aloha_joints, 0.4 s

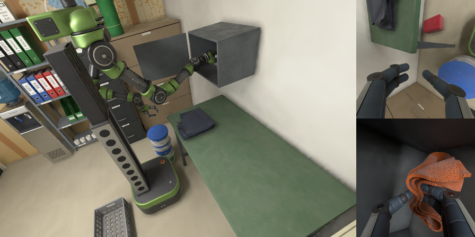R joints -17 27 80 -66 -13 -139, 829 -70 470, 89 -15 -44, -46 -32 -82, 4, tips 0 -9 143, 12 13 145, -12 12 144. L joints -11 -41 105 -1 -60 12, 261 207 66, 70 0 -72, -72 0 -70, 27, tips 0 22 146, 12 -21 147, -12 -21 146. Torso joints 824. Base. Camera 174 -1041 935, 17 76 -63, 92 -36 -18
[-0.193, -0.711, 1.837, -0.016, -1.054, 0.201, 0.21, 0.000, 0.022, 0.146, 0.012, -0.021, 0.147, -0.012, -0.021, 0.146, -0.302, 0.465, 1.399, -1.144, -0.223, -2.418, 0.03, 0.000, -0.009, 0.143, 0.012, 0.013, 0.145, -0.012, 0.012, 0.144, 0.824, 0.000, 0.000, 0.000]

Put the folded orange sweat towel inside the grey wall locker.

[-0.192, -0.711, 1.837, -0.016, -1.054, 0.201, 0.21, 0.000, 0.023, 0.146, 0.012, -0.021, 0.147, -0.012, -0.021, 0.146, -0.312, 0.460, 1.405, -0.972, -0.262, -2.585, 0.00, 0.000, 0.010, 0.132, 0.012, -0.003, 0.138, -0.012, -0.002, 0.138, 0.824, 0.000, 0.000, 0.000]
